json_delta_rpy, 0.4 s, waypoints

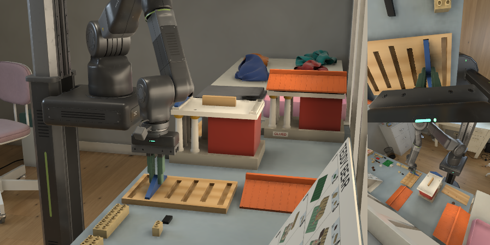R 350 -393 38, 0 0 -100, -100 -2 0, 11. Base. Camera 757 -1552 521, -27 93 -27, 96 27 -1

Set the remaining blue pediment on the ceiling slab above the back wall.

{"arm": {"position": {"x": 11.6, "y": 17.5, "z": 58.0}, "grip": 0.00}}
